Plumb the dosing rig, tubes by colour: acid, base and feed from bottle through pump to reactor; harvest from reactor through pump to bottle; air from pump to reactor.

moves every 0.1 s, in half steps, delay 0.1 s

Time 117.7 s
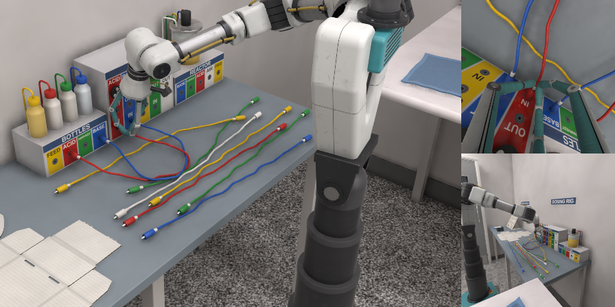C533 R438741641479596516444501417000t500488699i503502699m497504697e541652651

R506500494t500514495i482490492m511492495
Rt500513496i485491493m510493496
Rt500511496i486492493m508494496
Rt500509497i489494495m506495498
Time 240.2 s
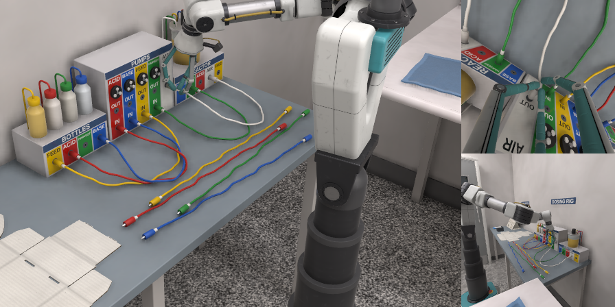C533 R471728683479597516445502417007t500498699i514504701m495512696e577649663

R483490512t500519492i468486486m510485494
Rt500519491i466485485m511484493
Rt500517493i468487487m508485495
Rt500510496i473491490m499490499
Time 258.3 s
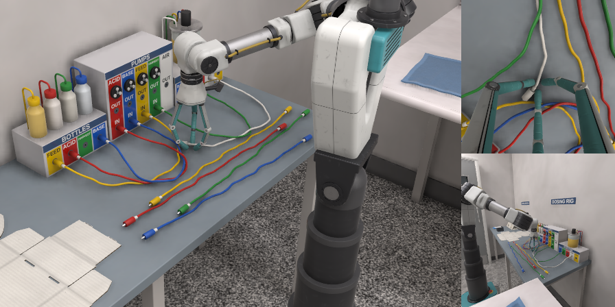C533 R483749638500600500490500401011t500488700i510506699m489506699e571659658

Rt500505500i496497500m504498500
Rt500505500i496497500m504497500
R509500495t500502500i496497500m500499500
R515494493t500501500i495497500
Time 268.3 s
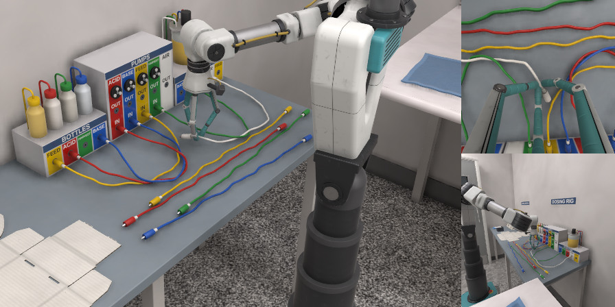C533 R488741640501600500404501472002t500496700i510508701m495503700e577659659

hold
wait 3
R500484506503504503500
R498470520504510505500
R493452544508518510500
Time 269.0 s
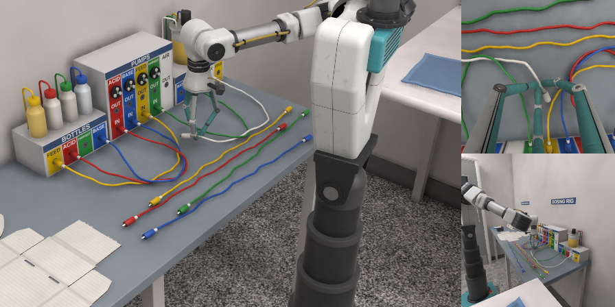C533 R488739642499600501403499475002t500496700i510508701m495503700e578658660

R490440566509524516500
R486440587513530519500
R484450600513534521500
R483464609512534523500
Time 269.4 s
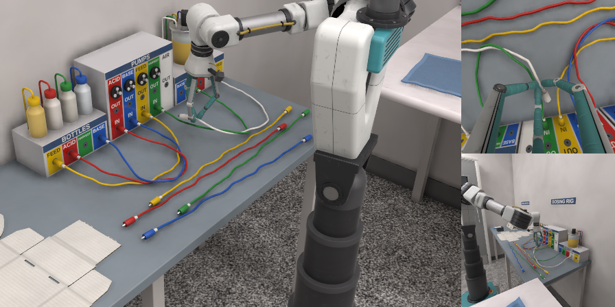C533 R485730657489599509401490491002t500496700i510508701m495503700e583653662

R479476610510534524500
R476486600509528522500
R470494583507522516500
R471500558506512511500
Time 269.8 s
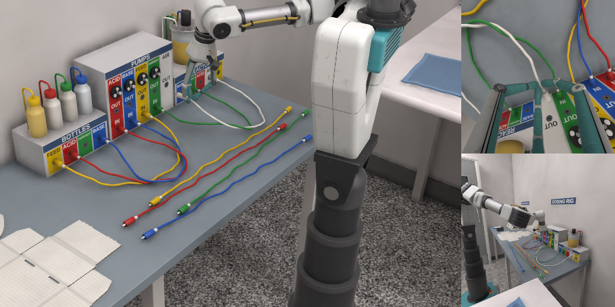C533 R481728673481597515402480505002t500496700i510508701m495503700e586652662

R473504534504506505500
R483502514
R493500504
hold
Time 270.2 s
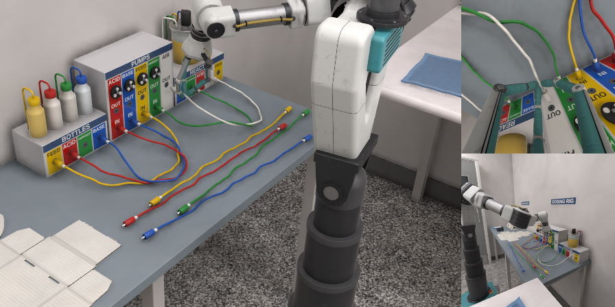C533 R477729677479596516403478507002t500496700i510508701m495503700e584653662

hold
hold
R496496506501500502500
R491496511501502504500
R485496518
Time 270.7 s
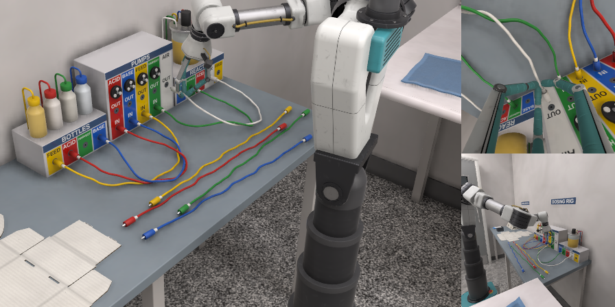C533 R476729678478596517403477507002t500496700i510508701m495503700e584653662

R482498516e484496501
R481496513e481498500
R482496510
R487496506
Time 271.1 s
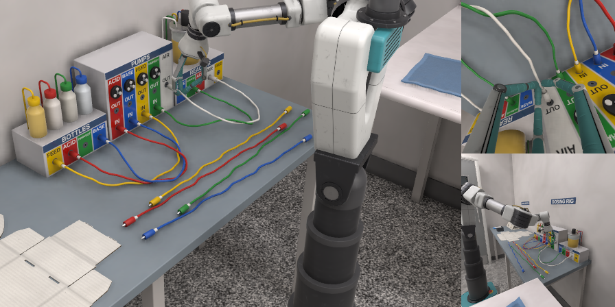C533 R473729681478596517403476508002t500495700i510507701m495502700e581653662

R492494507501502502500t500510497m509495497
R494494508499506503500t500511496i488492495m511495496
R496494508499512503500t500513495i486492494m512495495
R497494505497514503500t500514495i484492494m513494495
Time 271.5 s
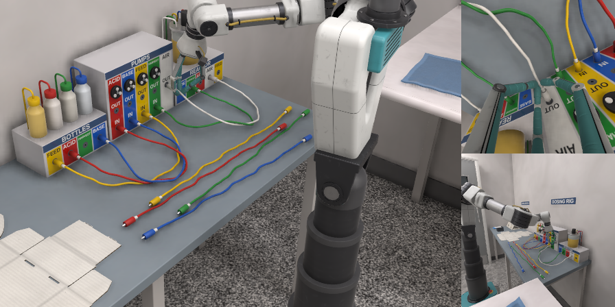C533 R473729682478596517403476510002t500494701i511505701m496501700e580653662

R497494505497516503500t500516494i483491493m514493494
Rt500517494i482490493m515493493
hold
R496494501501504502500
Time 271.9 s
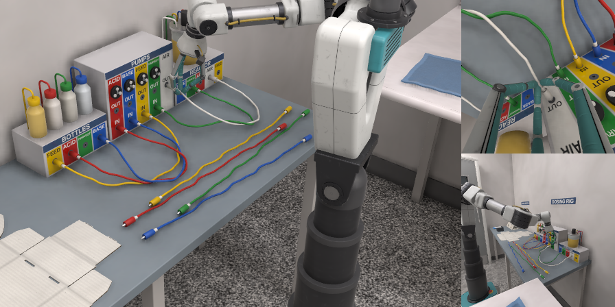C533 R473729682478596516405476517001t500494701i510505700m496501700e580654662

hold
hold
hold
hold
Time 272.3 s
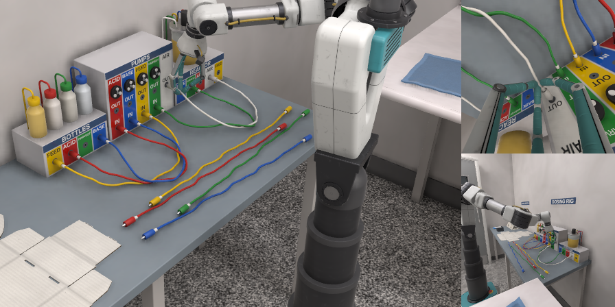C533 R473729682478596517405475518001t500494701i510505700m496501700e580654662

R492492502t500522491i476487489m521489490
R489488504t500523490i474486488m523488488
R485488507
R484490507i474487488
R482490510t500524490
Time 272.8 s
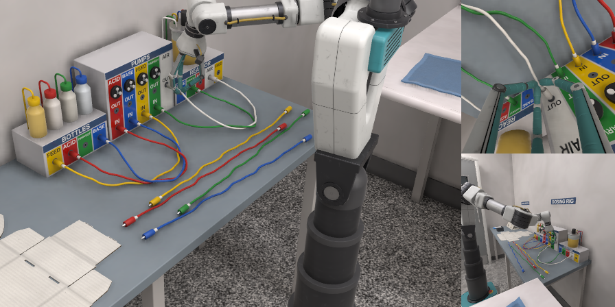C533 R472728683478596516405476518001t500493701i510503700m496499699e579654661

R484492509
R486492509
hold
hold
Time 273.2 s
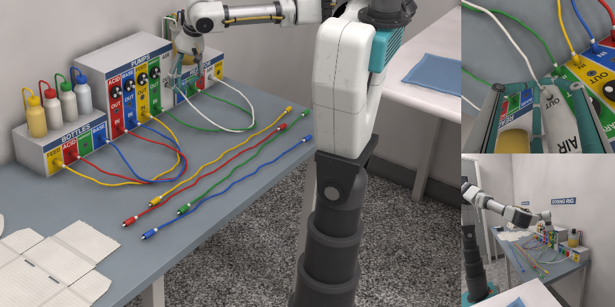C533 R471728683479596516405476518002t500492701i511501700m497498698e578654661

hold
R488494508
R486494509
R485494511
R483494512
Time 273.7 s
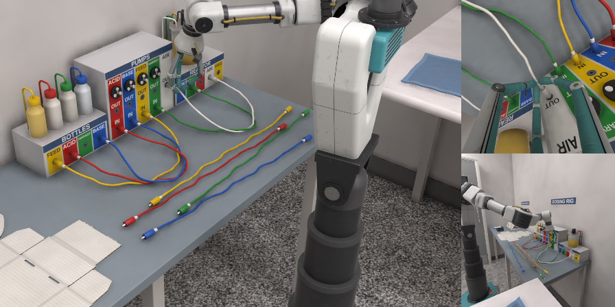C533 R471728684479596516405476518003t500492701i512499700m497497698e577654661

hold
hold
hold
R484492503t500530487i467492486m527489486
